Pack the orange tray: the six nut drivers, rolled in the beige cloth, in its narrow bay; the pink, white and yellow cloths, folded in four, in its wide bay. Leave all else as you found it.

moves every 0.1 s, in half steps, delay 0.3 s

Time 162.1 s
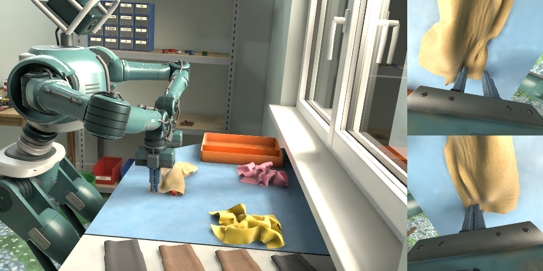C516 R473623523501600500600499491001e456549452 L476623573500600500400500504031e482549645

L500502500500500503495
hold
hold
L500504500500500500500
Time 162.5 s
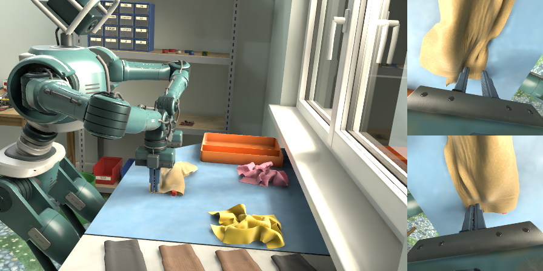C516 R473623523501600500600499491001e456549452 L476623573501600500400501504028e482549645

L500504500500500500496
hold
hold
hold
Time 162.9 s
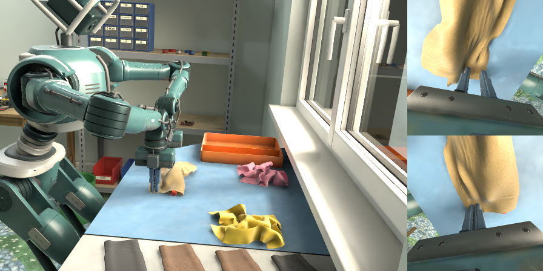C516 R473623523501600500600500491001e456549452 L476623573500600500400500504023e482549645

L498504501501500502496
hold
hold
hold
L500504500498500501495
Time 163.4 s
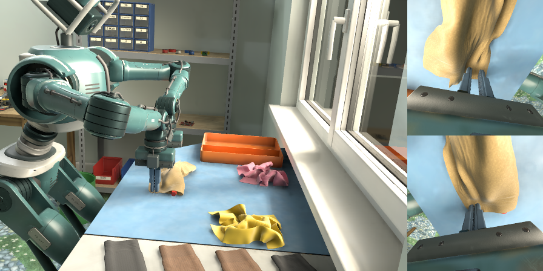C516 R473623523501600500600500491001e456549452 L477623573500600500400500504015e482549645

hold
hold
hold
L498504501501500502497
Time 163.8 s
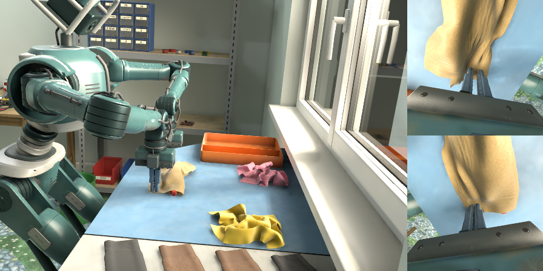C516 R473623523501600500600500491001e456549452 L477623573500600500400500504010e482549645

L500504500501500502506
hold
hold
L500504500500500500495
hold
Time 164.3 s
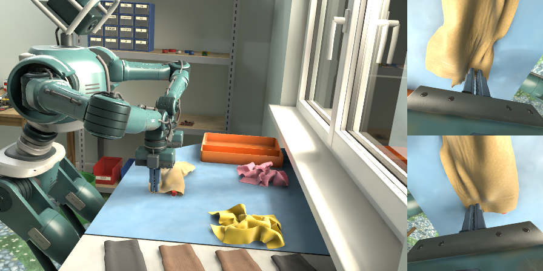C516 R473623523501600500600499491001e456549452 L477623573500600500400500504006e482549645

hold
hold
hold
hold
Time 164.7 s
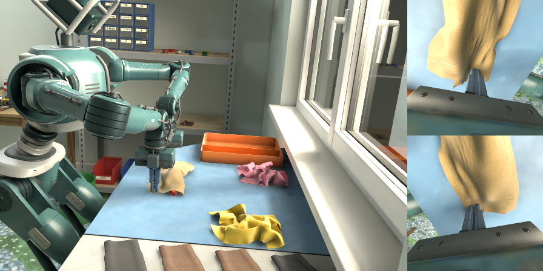C516 R473623523501600500600500491001e456549452 L477623573500600500400500504000e482549645

hold
hold
hold
hold
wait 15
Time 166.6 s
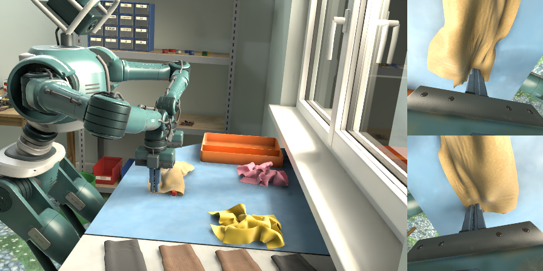C516 R473623523501600500600500491001e456549452 L477623573501600500400501504000e482549645

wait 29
L493498500499498496510
L487494500499496488520
L487492500499496488500
L490494500498496491518
L492498499
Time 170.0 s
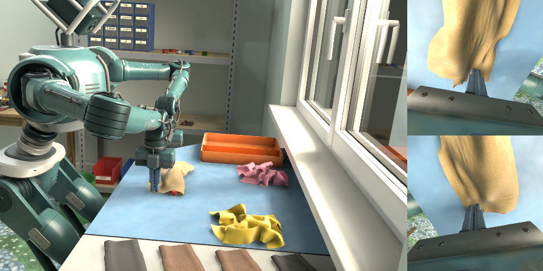C516 R473623523501600500600500491001e456549452 L477623573501600500400501504000e482548645

L493504500
L496506501
L497506500
L500506500
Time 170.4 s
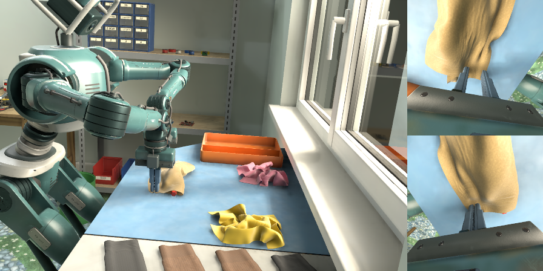C516 R473623523500600500600500491001e456549452 L474622573509600499400509500028e482548644

L500506500
hold
hold
hold
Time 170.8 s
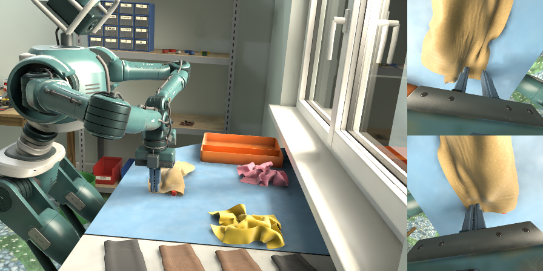C516 R473623523500600500600500491001e456549452 L473623573509600499400509501028e482548644

L503504500500500500495
L504504499500500500490
L504504499
L504504499502500499497
L506504501
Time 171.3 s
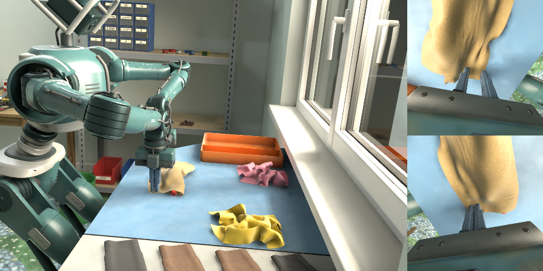C516 R473623523501600500600499491001e456549452 L473623573508600499400508500021e482548644

L506504501500500500495
L506504501
L504504499500500500497
L504504499
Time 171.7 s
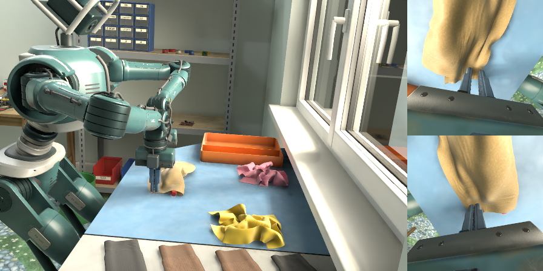C516 R473623523501600500600499491001e456549452 L474623573509600500400509501011e482548644

L506504501500500500495
L506504501
L504502499
hold
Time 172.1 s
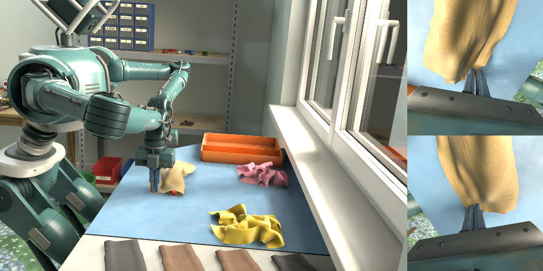C516 R473623523501600500600499491001e456549452 L475624573508600499400508501001e482549644

hold
hold
L500492500500500500510
L498482501500500503509
L497478500501500504500
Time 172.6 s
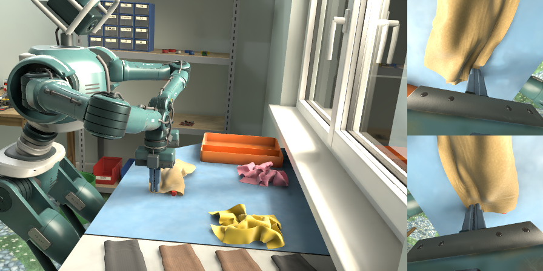C516 R473623523501600500600499491001e456549452 L475624573508600499400508500000e482549644

L500480500501500504509
L504488499499502506500
L509494498500504507520
L512498499500504507500
